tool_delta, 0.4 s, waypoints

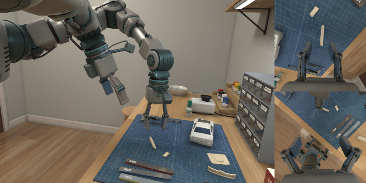R -53 165 551, 35 91 20, 50 -1 -87, 96. L 74 272 611, 0 100 0, -99 0 -15, 45. Base. Camera 1124, 1 25 97, 100 -4 0

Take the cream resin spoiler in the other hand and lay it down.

R500500500 L486465443500500500551 B500500500
